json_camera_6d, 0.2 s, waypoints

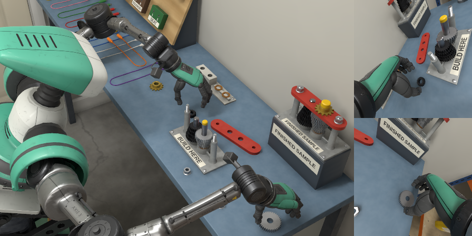R 241 240 1167, 1 73 68, 88 -32 34, 69, tips 15 5 124, 21 89 126, 4 89 125, -12 89 122, -28 91 109. L 46 -49 1455, 4 75 66, -99 -7 14, 58, tips 15 -10 124, 21 -83 126, 4 -83 125, -12 -84 122, -28 -85 109. Base. Camera 1001, 1 -74 -67
{"right": {"position": [0.241, 0.240, 1.167], "rotation": [-0.466, -0.601, 0.649, 0.885, -0.324, 0.335], "gripper": 0.069, "thumb": [0.015, 0.005, 0.124], "index": [0.021, 0.089, 0.126], "middle": [0.004, 0.089, 0.125], "ring": [-0.012, 0.089, 0.122], "little": [-0.028, 0.091, 0.109]}, "left": {"position": [0.046, -0.049, 1.455], "rotation": [-0.153, 0.658, -0.737, -0.987, -0.073, 0.140], "gripper": 0.058, "thumb": [0.015, -0.010, 0.124], "index": [0.021, -0.083, 0.126], "middle": [0.004, -0.083, 0.125], "ring": [-0.012, -0.084, 0.122], "little": [-0.028, -0.085, 0.109]}, "base": [0.000, 0.000, 0.000]}

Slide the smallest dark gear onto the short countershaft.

{"right": {"position": [0.241, 0.240, 1.167], "rotation": [-0.466, -0.601, 0.649, 0.885, -0.324, 0.335], "gripper": 0.068, "thumb": [0.015, 0.005, 0.124], "index": [0.021, 0.089, 0.126], "middle": [0.004, 0.088, 0.125], "ring": [-0.012, 0.089, 0.122], "little": [-0.027, 0.091, 0.109]}, "left": {"position": [0.046, -0.039, 1.466], "rotation": [-0.152, 0.659, -0.736, -0.988, -0.073, 0.138], "gripper": 0.058, "thumb": [0.015, -0.010, 0.124], "index": [0.021, -0.083, 0.126], "middle": [0.004, -0.083, 0.125], "ring": [-0.012, -0.084, 0.122], "little": [-0.028, -0.085, 0.109]}, "base": [0.000, 0.000, 0.000]}
